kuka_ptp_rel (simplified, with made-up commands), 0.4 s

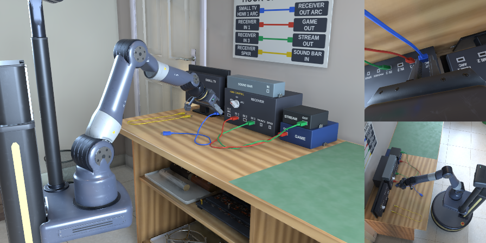R joints -25 36 74 -21 26 28, 668 243 71, 71 16 -68, -21 98 0, 20. Torso joints 275. Base. Camera -114 -1179 478, 38 89 -27, 92 -40 -1

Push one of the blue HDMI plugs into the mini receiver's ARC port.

PTP_REL {A1 0.33, A2 4.13, A3 -3.46, A4 -0.09, A5 -0.34, A6 0.05}
GRIP(0.0)
